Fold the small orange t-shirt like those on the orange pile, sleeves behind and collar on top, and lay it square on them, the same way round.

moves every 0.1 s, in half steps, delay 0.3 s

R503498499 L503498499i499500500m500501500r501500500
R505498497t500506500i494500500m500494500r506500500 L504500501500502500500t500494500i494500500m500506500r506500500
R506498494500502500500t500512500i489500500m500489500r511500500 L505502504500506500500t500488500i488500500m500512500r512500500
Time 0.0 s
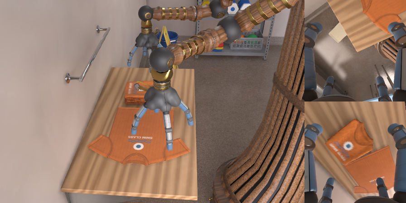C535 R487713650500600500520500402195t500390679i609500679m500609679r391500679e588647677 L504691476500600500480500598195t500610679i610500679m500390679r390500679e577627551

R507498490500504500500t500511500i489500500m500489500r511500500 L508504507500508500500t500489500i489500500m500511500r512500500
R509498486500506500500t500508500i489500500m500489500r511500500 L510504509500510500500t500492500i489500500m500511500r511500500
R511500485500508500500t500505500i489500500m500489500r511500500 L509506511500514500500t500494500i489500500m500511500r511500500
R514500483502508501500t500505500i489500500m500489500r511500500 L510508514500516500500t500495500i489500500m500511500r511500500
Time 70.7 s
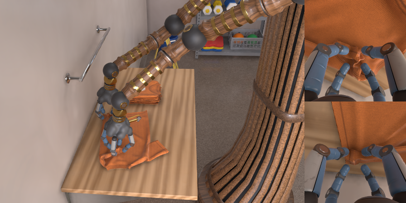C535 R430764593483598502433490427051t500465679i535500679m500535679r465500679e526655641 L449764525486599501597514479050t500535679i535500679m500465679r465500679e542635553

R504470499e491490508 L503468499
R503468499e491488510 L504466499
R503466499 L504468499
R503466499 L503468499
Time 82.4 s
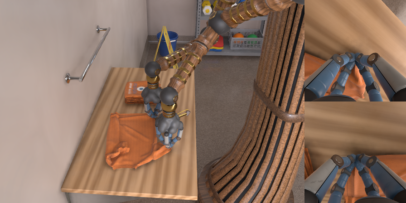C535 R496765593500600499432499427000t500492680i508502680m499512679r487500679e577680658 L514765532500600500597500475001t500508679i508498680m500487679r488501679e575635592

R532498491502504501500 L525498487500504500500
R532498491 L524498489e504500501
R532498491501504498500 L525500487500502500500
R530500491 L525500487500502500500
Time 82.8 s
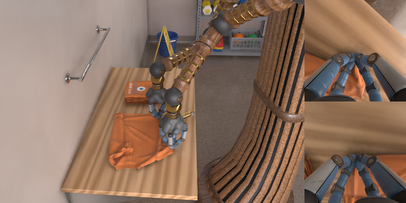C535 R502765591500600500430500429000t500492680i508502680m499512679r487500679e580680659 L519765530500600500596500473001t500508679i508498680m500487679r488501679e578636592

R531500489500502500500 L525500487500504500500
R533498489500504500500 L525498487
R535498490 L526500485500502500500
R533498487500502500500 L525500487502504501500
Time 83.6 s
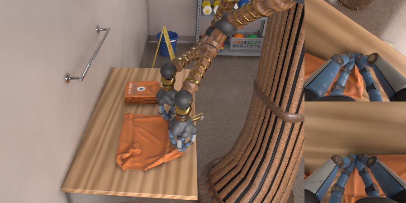C535 R516765587499600500426499433000t500492680i508502680m499511679r487500679e585680664 L530765525500600500595500468001t500508679i508498680m500487679r488501679e583638593

R526498489 L521500488500504500500
R522498490498502499500 L518500489
R517498493 L515500492
R514500494 L510498495e494498500
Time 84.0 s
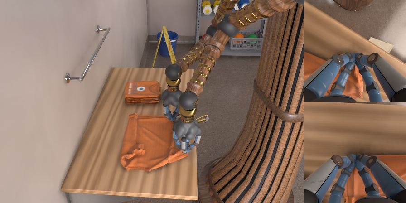C535 R522765585500600500425500434000t500492680i508502680m499511679r487500679e585679666 L534765522500600500594500466001t500508679i508498680m500487679r488501679e586640594

Re493500502
L503500497
hold
hold
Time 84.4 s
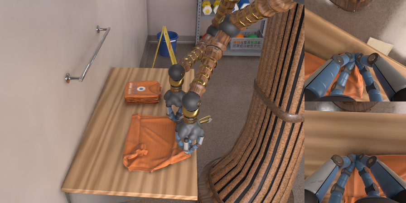C535 R524765584500600499425500434000t500492680i508502680m499511679r487500679e585679667 L536765521500600500594500466001t500508679i508498680m500487679r488501679e586640594

hold
R503498499
hold
L503500497
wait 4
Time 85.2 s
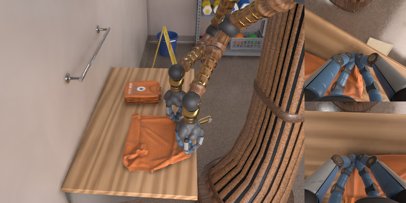C535 R524765584500600499425500434000t500492680i508502680m499511679r487500679e585679667 L536765521500600500594500466001t500508679i508498680m500487679r488501679e586640594

hold
R501496498 L500494500
R500494500 L498488499
R500492500501502498500 L496482499
R498492499 L496478499
R499490497501500498500 L494474500
R498488499 L491470501
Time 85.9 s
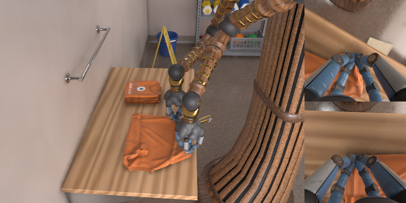C535 R524764584501600499424500435000t500492680i508502680m499511679r487500679e585679667 L535763521500600500594500466001t500508679i508498680m500487679r488501679e586639594

R496486499501500498500 L487466500
R494486500501500496500 L484466499
R492488500 L481466500
R490488499499500497500 L479466500
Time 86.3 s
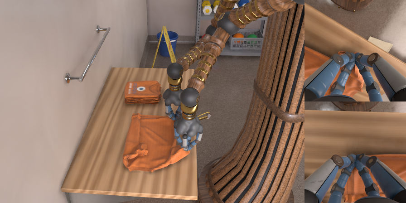C535 R523762584502600500424501435000t500492680i508502680m499511679r487500679e585679666 L533757521500600500594500466001t500508679i508498680m500487679r488501679e585636596

R490488499499500496500 L477468501501500498500e477480501
R489488501499500496500 L472472502e473480498
R487490500500500494500 L468476501499500497500e472484495
R485492502500500492500 L466478502499500496500
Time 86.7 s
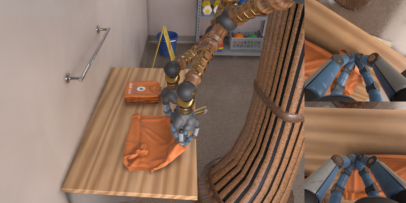C535 R520759584505600499424504435000t500492680i508502680m499511679r487500679e584680664 L528749522500600500594500466001t500508679i508498680m500487679r488501679e582633597

R484492499500500492500 L463478503499500496500
R481492500500500492500 L460478502499500496500
R479492500499500491500 L458480501499500496500
R480494502499500491500e492506464 L457484503499500496500
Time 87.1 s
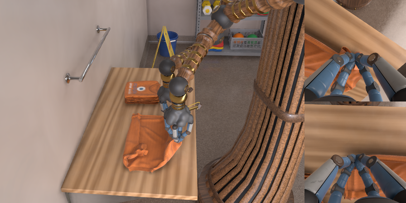C535 R517758585511599499425508435000t500492680i508502680m499511679r487500678e583681659 L520745522503600500594497466001t500508679i508498680m500487679r488501679e576629596

R481494500500500494500 L457488503501500496500
R483496501500500494500 L455490503501500496500
R485498502500500492500 L457494503499500496500
R483500501500500492500e471496485 L457498503499500496500e464494476
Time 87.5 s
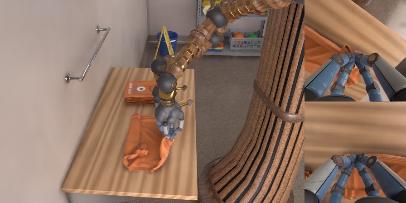C535 R513757585518598498425512434000t500492680i508502680m499511679r487500678e581682652 L511742523507600499594493466001t500508679i508498680m500487679r488501679e570627593

R483502501500500494500 L457504503499500496500e463496472
R484502499498500493500 L455508503499500496500e466502468
R483502501498500493500 L458512501501500496500e468504467
R483504501498500493500 L457512503501500498500e465506464
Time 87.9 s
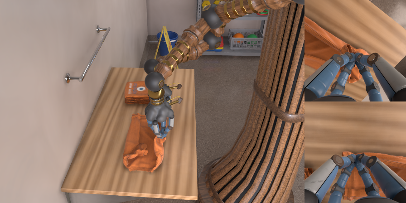C535 R508757586524597498427517434000t500492680i508502680m499512679r487500678e575681649 L500741524511599499593489466001t500508679i508498680m500487679r488501679e562626588

R485506502499500491500 L459514504499500496500
R485506502500500492500 L460516502
R485506502500500494500 L464518501501500498500
R485506502498500493500 L468520501501500496500
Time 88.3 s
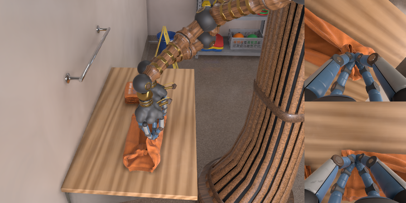C535 R504758586531595497428521434000t500492680i508502680m499512679r487500678e566678649 L490744525515599499593485466001t500508679i508498680m500487679r488501679e555628580

R487506500498500493500 L470522501
R489508501498500493500 L472524502500500500500
R492508500498502493500 L476528503500500500500
R491508501500502494500t500526482 L480530502501500498500
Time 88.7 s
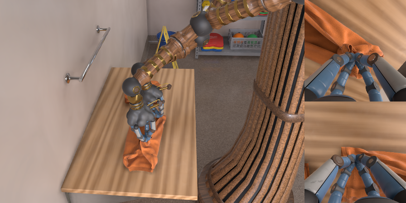C535 R501759586536593497429525434000t500492680i508502680m499512679r487500678e558675649 L483748525519598499592482466001t500508679i508498680m500487679r488501679e550630572

R494508500499500496500 L485528500
R494508498499500496500 L487526500500500500500
R496506499 L491522501
R497504501501500498500 L494518500
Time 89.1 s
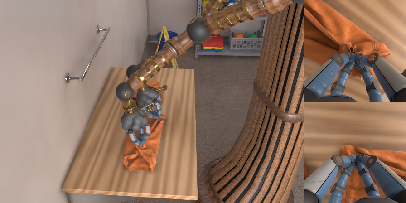C535 R499762586541591496430528434000t500492680i508502680m499512679r487500678e553673648 L478755526521598498592480466001t500508679i508498680m500487679r488501679e546633563

R500504500 L496514499502500501500e485504468
R500502500499500497500 L498512499e486502472
Le491502481
hold
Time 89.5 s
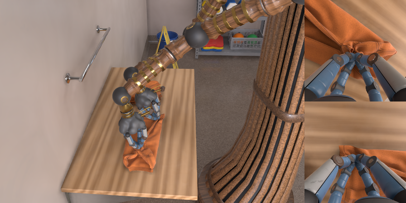C535 R497763586543590496431530434000t500492680i508502680m499512679r487500678e550672647 L475760526521598498592479466001t500508679i508498680m500487679r488501679e544635557

hold
hold
R503498499
hold
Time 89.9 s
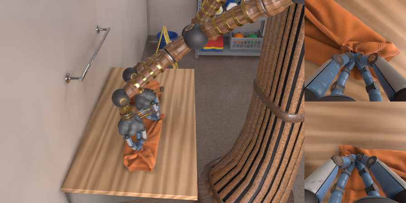C535 R497764586544590496431530434000t500492680i508502680m499512679r487500678e550671646 L475761526521598499592480466001t500508679i508498680m500487679r488501679e544635556

hold
L505494497
L509490497499502502500
L511486497
L515482498501504503500
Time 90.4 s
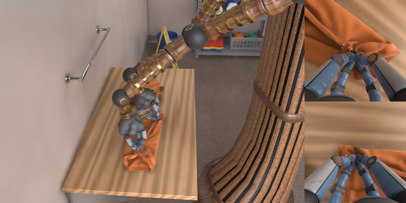C535 R497764586544590496431530434000t500492680i508502680m499512679r487500678e550671646 L475761526521598499592480466001t500508679i508498680m500487679r488501679e544635557

L518478495501504503500
L520476496501504503500
L525474495501504503500
L529474494501506504500
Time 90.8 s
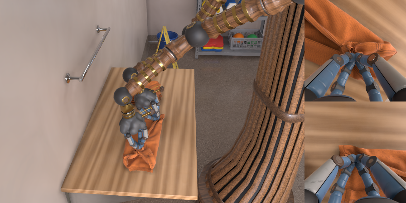C535 R497764586544590496431530434000t500492680i508502680m499512679r487500678e550671646 L478758526519598499591482464001t500508679i508498680m500487679r488501679e547634563

L533474494501506504500e516488535
L535476494501506504500e515488532
L535478494501508504500
L538482493501508503500
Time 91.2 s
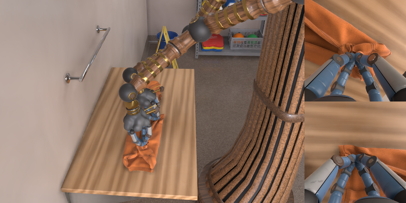C535 R497764586544590496431530434000t500492680i508502680m499512679r487500678e550671646 L483752525515599499590486460001t500508679i508498680m500487679r488501679e552632572

L540482492501510503500
L542484492501510504500
L544486493501510504500
L544486493501510504500e524498524
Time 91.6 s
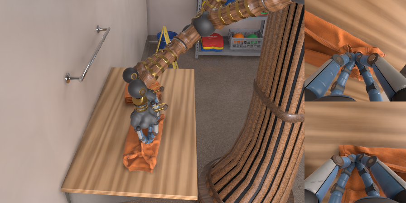C535 R497764586544590496431530434000t500492680i508502680m499512679r487500678e549671646 L491748524512599499588489454001t500508679i508498680m500487679r488501679e557630580

L544490493501512504500e523498522
L544492493503512505500
L546498494503514503500
L544502493501518503500
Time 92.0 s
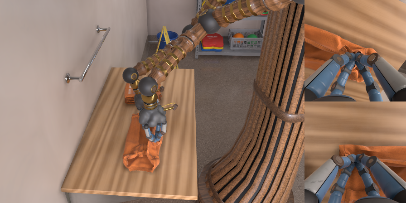C535 R497764586544590496431530434000t500492680i508502680m499512679r487500678e549671646 L500745523507600499584493447001t500508679i508498680m500487679r488501679e564630587

L542512494500524500500
L535518496501528498500
L511514497502530494500e500518485
L485508500503528490500
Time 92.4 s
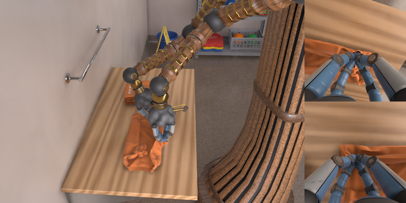C535 R497764586544590496431530434000t500492680i508502680m499512679r487500678e549671646 L508746522505600500578496438001t500508679i508498680m500487679r488501679e572633590

L462506501504528487500
L451504501502528486500
L451504501502526488500
L456506501504522489500
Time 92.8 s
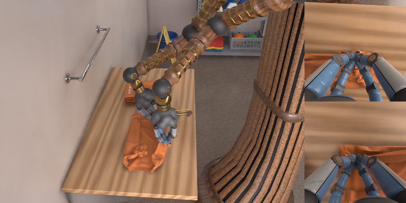C535 R497764586544590496431530434000t500492680i508502680m499512679r487500678e549671646 L508749522510599499562493422001t500508679i508498680m500487679r488501679e570637586

L458508499504520489500
L460510500504520489500e449500448
L462514501505520491500
L462516501505518491500
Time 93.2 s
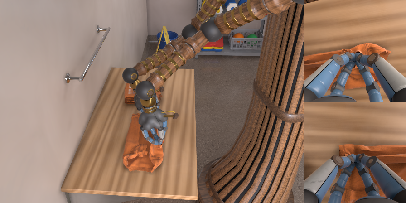C535 R497764586544590496431530434000t500492680i508502680m499512679r487500678e550671646 L496750522522598498544489411001t500508679i508498680m500487679r488501679e561639576

L470518501505516491500
L477520499504512493500
L482522498503510497500
L485520500503508499500
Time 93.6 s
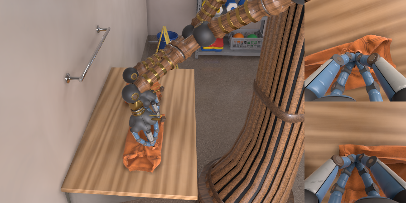C535 R497764586544590496431530434000t500492680i508502680m499512679r487500678e550672646 L489754523529596498531488406001t500508679i508498680m500487679r488501679e552639564

L489518501503506499500
L494518500503504499500
L496514499501504498500
L499510497
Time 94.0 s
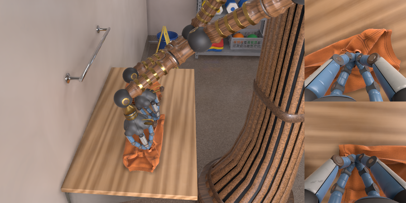C535 R497764586544590496431530434000t500492680i508502680m499512679r487500678e550672646 L485759523533594497523489403001t500508679i508498680m500487679r488501679e547640555

L501504498502502501500
hold
hold
hold
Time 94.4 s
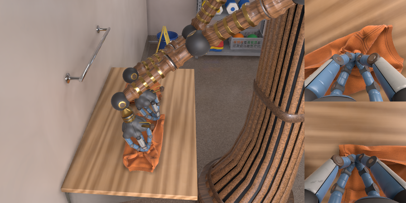C535 R497764586544590496431530434000t500492680i508502680m499512679r487500678e550672646 L484762523535594497521489403001t500508679i508498680m500487679r488501679e545641551

hold
hold
Ri463498472m501464474r533500476 Lt500476483i466502473m500534475r533499476
R503498499501500503500t500514489i477498483m501477483r521500485 L503498499499500502500t500488491i479502482m500522484r521499484
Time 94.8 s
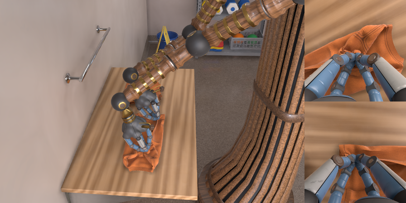C535 R497764586544590496431530434000t500492680i508502680m499512679r487500678e550672646 L484762523534594497521490403001t500508679i508498680m500487679r488501679e546641551

R503498499501500504500t500492498i504498495m500502495r497500496 L503496499501500504500t500509497i508502497m500497496r496499496
R504496501500500506500t500481499i523498499m500521500r480500500 L503496499501500504500t500524501i522502501m500480500r480498500
R504496501501500509500t500475500i523499501m501524501r477500501 L503496499500500506500t500521502i524501502m500476502r476498503
R504498499501500509500t500480501i520500502m501521503r481500503 L504496499500500506500t500517502i520500502
R504498499501500509500t500491500m500509501r492500501 L503496499500500506500t500507500i510500500m500492501r492500501
R502496501501500509500r499500501 L501496498500500506500
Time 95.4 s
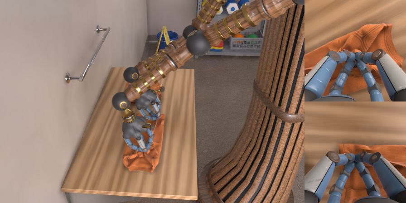C535 R497763587539592496430527434033t500474678i525500679m500526678r472500677e553673648 L483761523531595497521490403036t500528679i525500679m500473678r473500678e547641554

R503496499502500507500 L501498498502500507500i501500500
R502498501502500507500t500501501 L503498497502500507500e500494506
R503498499500500508500 L503496499500500506500e500494508
R502496501500500508500 L502494501500500506500
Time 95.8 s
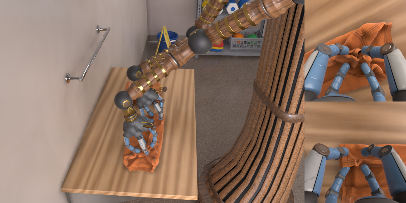C535 R497763587534594497428524435051t500465678i534500679m500535679r465500679e556675648 L483761523526596498521492403051t500535679i535500679m500465679r465500679e549642558

R504496501501500509500 L503496499500500506500
R504496501501500509500 L503496499500500506500
R503498499502500507500 L501498498500500506500
R503498499502500507500 L501498498501500504500
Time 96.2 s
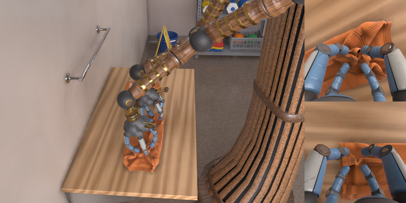C535 R497763587529596497427520434050t500466679i534500679m500535679r465500679e561676649 L483761523522597498522493403051t500535679i535500679m500465679r465500679e551641561

L503498499501500504500
R503498499501500504500
L503498499
hold
